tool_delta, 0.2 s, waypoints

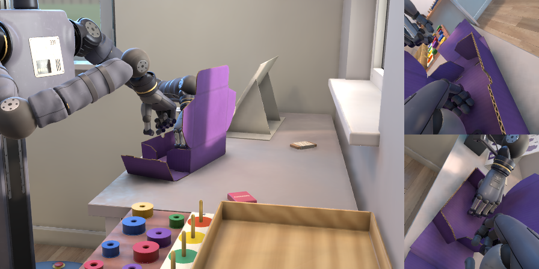R -124 326 1318, 3 99 -14, 46 11 88, 10, tips 17 29 106, 18 65 108, 7 44 74, -10 41 66, -22 39 59. L -45 419 1481, 17 98 -7, 28 2 96, 38, tips 13 -24 123, 19 -82 124, 4 -73 125, -13 -76 122, -27 -78 109. Base. Camera 436, 0 24 97, 100 0 0

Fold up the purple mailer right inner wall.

R498501502500500500499t500500500i500499500m500500500r500500500l500500500 L505504518498502501498t503500501i502504501m500499500r500500500l500501500 B500500500
